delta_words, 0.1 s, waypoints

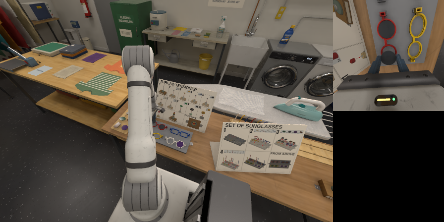R -101 728 608, -1 100 0, -39 0 -92, 43. Base. Head -69 46. Camera 1634, 0 72 69, 100 0 0

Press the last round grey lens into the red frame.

R right 4 down 7 near 4 tipaway 0 close 10 B500500500 E501500
